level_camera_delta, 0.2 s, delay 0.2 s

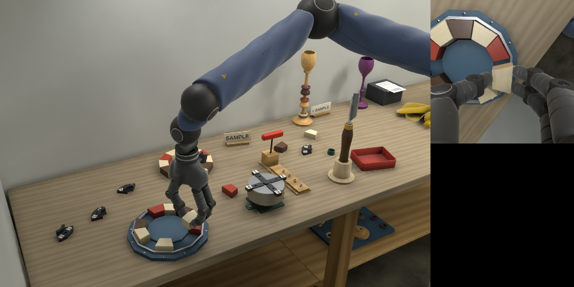R -73 795 1010, 1 100 0, 83 -1 -56, 29, tips 0 -26 176, 15 25 178, -15 25 178. Base. Camera 1717, 0 49 87, 100 0 0

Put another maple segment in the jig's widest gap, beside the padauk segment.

R499527495500497501486t500507498i500494498m500494499 B500500500
